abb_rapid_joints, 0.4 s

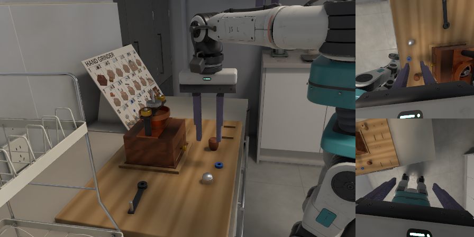R joints 128 13 -84 98 -51 97 -90, 305 7 347, 0 0 -100, 0 -100 0, 128. L joints 82 104 -83 126 91 -88 -44, 280 451 107, 0 0 -100, 92 39 0, 38. Torso joints 392. Base. Camera -36 998 415, 56 -74 -38, -81 -58 -5
T_ROB_R: MoveAbsJ [128.0,12.7,-84.4,98.5,-50.8,96.9,-89.8], vmax, fine, tool0;
T_ROB_R: g_MoveTo 128.0;
T_ROB_L: MoveAbsJ [81.9,103.6,-83.4,126.2,90.8,-88.2,-44.0], vmax, fine, tool0;
T_ROB_L: g_MoveTo 37.9;
Set_torso [391.9];
Set_base [0.0,0.0,0.0];

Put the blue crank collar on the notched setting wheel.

T_ROB_R: MoveAbsJ [128.0,12.7,-84.4,98.7,-51.0,96.8,-89.7], vmax, fine, tool0;
T_ROB_L: MoveAbsJ [78.8,107.7,-90.3,130.5,85.5,-79.7,-43.5], vmax, fine, tool0;
Set_torso [393.2];
Set_base [-0.1,0.1,0.0];
